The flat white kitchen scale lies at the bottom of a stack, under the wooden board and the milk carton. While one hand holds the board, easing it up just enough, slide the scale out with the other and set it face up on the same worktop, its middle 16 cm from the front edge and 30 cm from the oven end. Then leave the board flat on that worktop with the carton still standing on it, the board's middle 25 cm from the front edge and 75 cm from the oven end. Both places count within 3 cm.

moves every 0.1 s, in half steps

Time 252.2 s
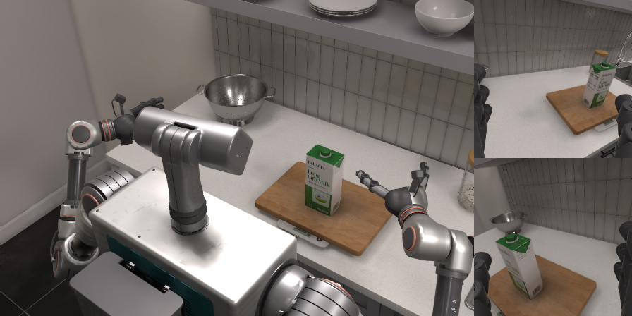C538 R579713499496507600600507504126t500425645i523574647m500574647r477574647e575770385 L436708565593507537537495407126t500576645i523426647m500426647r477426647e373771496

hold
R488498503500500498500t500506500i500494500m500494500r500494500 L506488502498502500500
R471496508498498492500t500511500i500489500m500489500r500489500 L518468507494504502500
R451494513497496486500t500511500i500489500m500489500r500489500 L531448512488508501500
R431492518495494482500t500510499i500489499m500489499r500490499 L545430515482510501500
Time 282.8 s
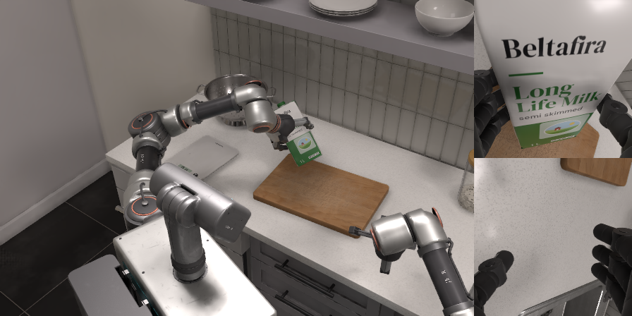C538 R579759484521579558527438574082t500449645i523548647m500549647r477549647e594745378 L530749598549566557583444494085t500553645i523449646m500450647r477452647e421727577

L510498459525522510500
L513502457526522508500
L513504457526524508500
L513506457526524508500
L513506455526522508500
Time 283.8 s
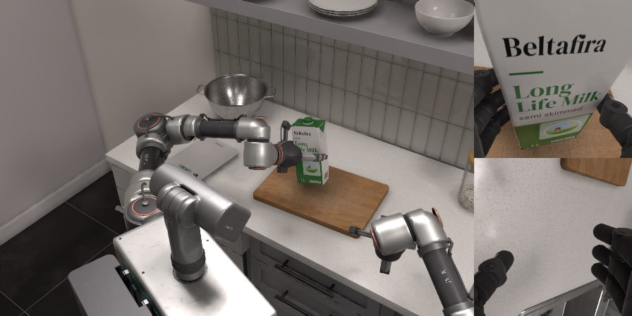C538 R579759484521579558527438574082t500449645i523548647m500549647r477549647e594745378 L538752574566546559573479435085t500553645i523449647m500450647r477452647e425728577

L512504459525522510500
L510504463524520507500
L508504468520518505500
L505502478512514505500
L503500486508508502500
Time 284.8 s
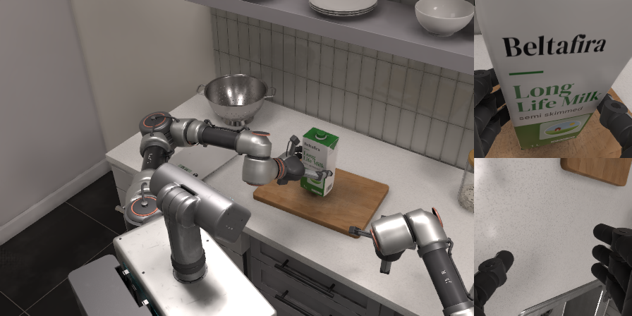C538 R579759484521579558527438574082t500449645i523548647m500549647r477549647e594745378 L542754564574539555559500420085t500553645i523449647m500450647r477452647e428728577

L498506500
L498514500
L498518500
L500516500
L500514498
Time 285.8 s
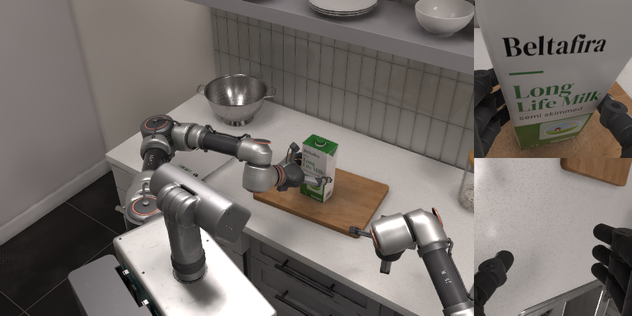C538 R579759484521579558527438574082t500449645i523548647m500549647r477549647e594745378 L541760564574539555559500420085t500553645i523449647m500450647r477452647e428731577

hold
hold
L498498498
hold
hold
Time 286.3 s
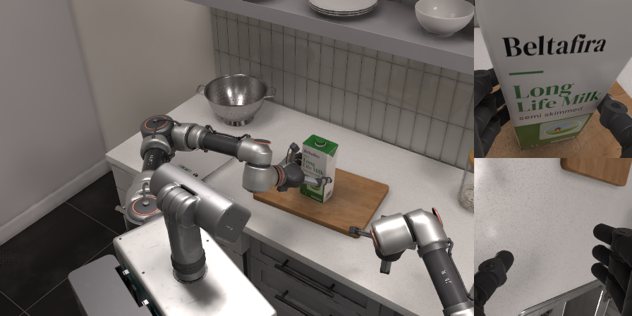C538 R579759484521579558527438574082t500449645i523548647m500549647r477549647e594745378 L541760564574539555559500420085t500553645i523449647m500450647r477452647e428731577

hold
L500500500
L500502500
L498504498
L498504498
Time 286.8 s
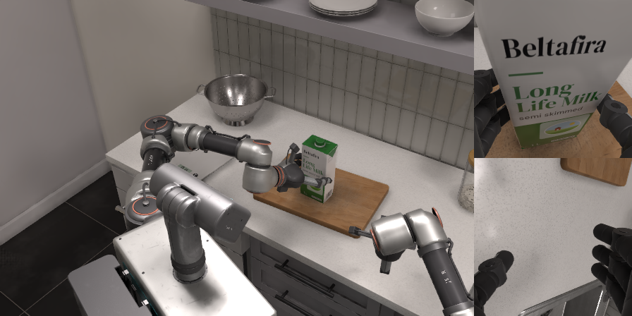C538 R579759484521579558527438574082t500449645i523548647m500549647r477549647e594745378 L541761564574539555559500420085t500553645i523449646m500450647r477452647e428731577

L500506500
L500498500
hold
hold
hold
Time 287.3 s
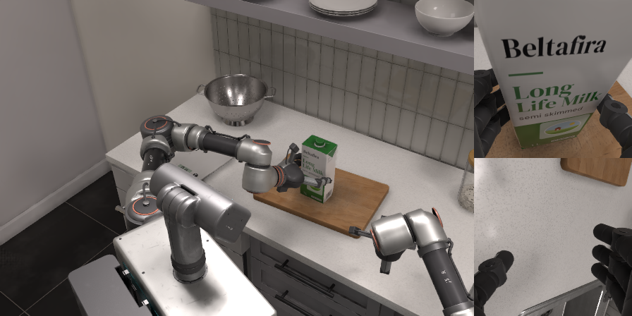C538 R579759484521579558527438574082t500449645i523548647m500549647r477549647e594745378 L541760564574539555559499420085t500553645i523449647m500450647r477452647e428731577

hold
hold
L502500500t500485500i500510500m500509500r500509500
Lt500501500i500500501m500500501r500500501
Li500499500m500499500r500499500
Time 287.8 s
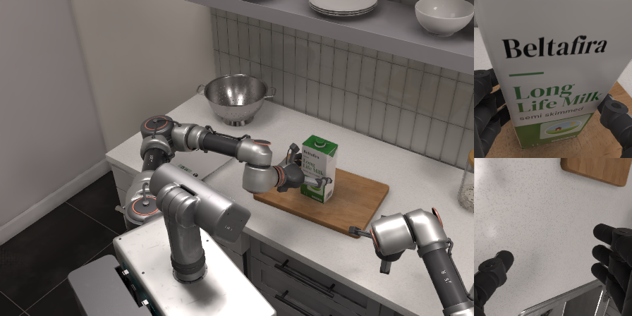C538 R579759484521579558527438574082t500449645i523548647m500549647r477549647e594745378 L542760564574539555559500420085t500553645i523449647m500450647r477452647e428731577

Lt500501500i500498500m500498500r500498500
Lt500501500i500498500m500498500r500498500
Lt500502500i500498500m500498500r500498500
Lt500508500i500492500m500492500r500491500
Lt500513499i500488499m500486499r500486499
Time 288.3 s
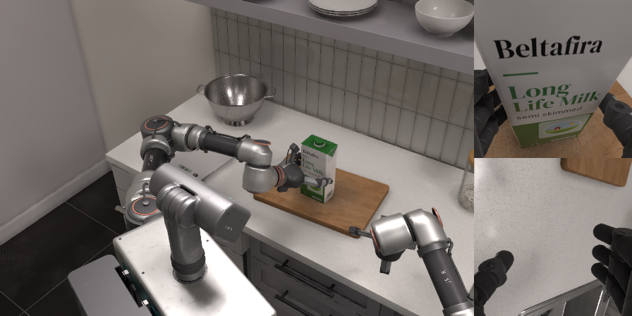C538 R579759484521579558527438574082t500449645i523548647m500549647r477549647e594745378 L542760564574539555559500420095t500557645i523443647m500445647r477447647e428731577

Lt500515499i500487500m500483499r500483499
Lt500517498i500483497m500486498r500483498
Lt500518495i500482494m500483494r500482495
Li500488495m500488495r500487495
Li500493497
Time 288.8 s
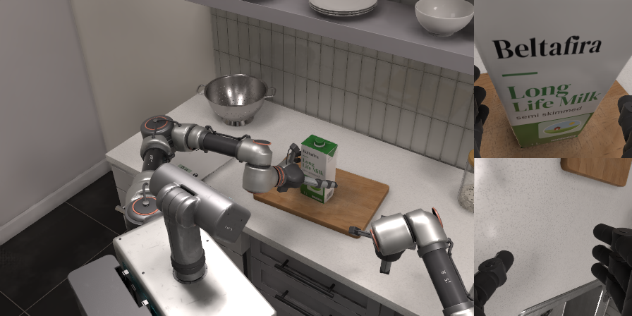C538 R579759484521579558527438574082t500449645i523548647m500549647r477549647e594745378 L542760564574539555559500420126t500580642i523420642m500422643r477422644e428731577

Lm500496499r500496498
hold
hold
hold
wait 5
L494496494
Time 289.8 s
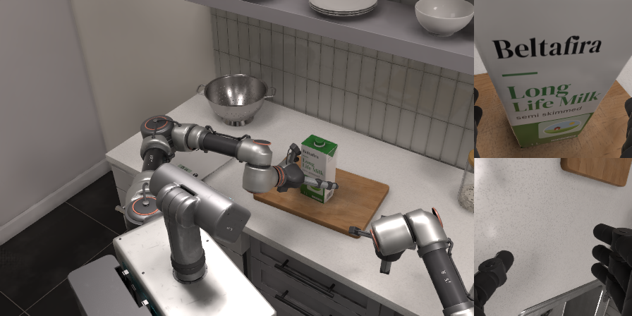C538 R579759484521579558527438574082t500449645i523548647m500549647r477549647e594745378 L541760564574539555559500420126t500584640i523417641m500417642r477418642e428731577

L485490483
L476484473
L470478462
L468470462498502506500
L470462470493504512500
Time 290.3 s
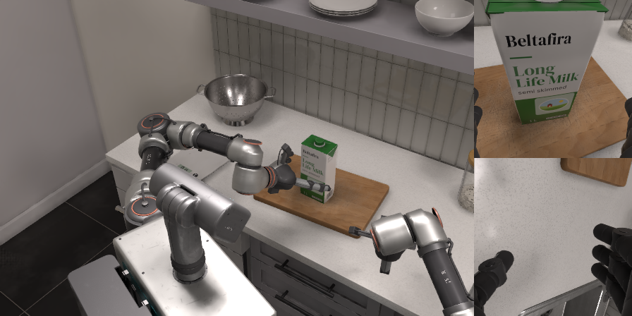C538 R579759484521579558527438574082t500449645i523548647m500549647r477549647e594745378 L534754555574542553559500419126t500584640i523417641m500417642r477418642e427729577

L471456480489504519500
L473448486484506525500
L475442490482508527500
L476442493482508527500
L478452493482506525500
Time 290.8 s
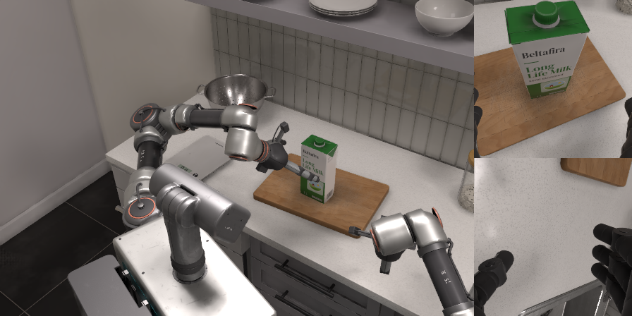C538 R579759484521579558527438574082t500449645i523548647m500549647r477549647e594745378 L526740551564565541553501415126t500584640i523417641m500417642r477418642e424720576

L486464495487504517500
L492478498493504510500
hold
hold
hold
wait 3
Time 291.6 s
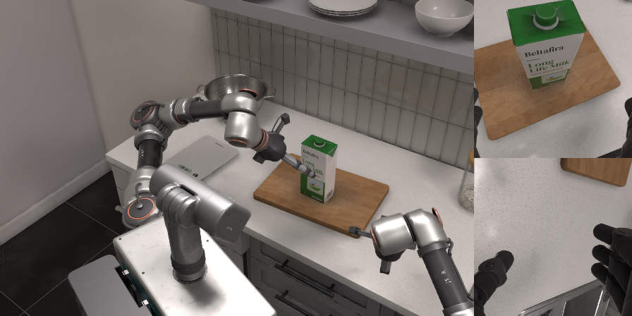C538 R579759484521579558527438574082t500449645i523548647m500549647r477549647e594745378 L524737551561571537552500414126t500584640i523417641m500417642r477418642e425718576

L500502502
hold
hold
hold
hold
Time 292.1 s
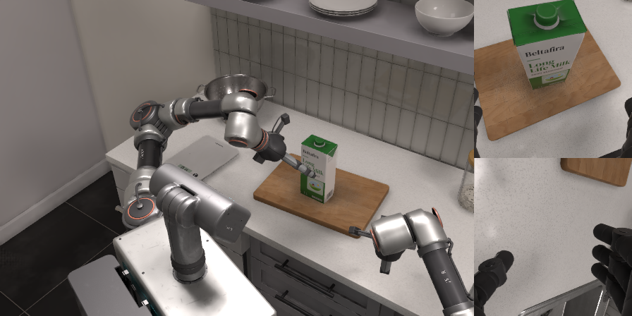C538 R579759484521579558527438574082t500449645i523548647m500549647r477549647e594745378 L524737551561571537552500414126t500584640i523417641m500417642r477418642e424718576

hold
hold
hold
hold
hold
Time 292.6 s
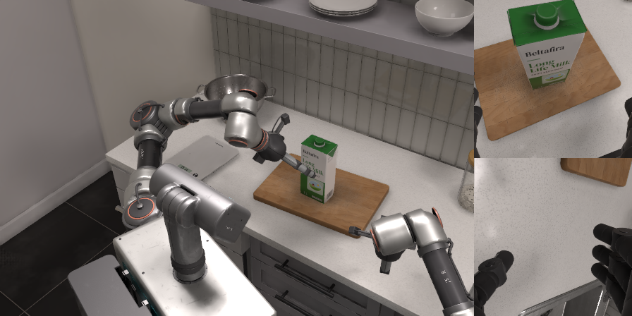C538 R579759484521579558527438574082t500449645i523548647m500549647r477549647e594745378 L524737551561571537552500414126t500584640i523417641m500417642r477418642e424718576

done
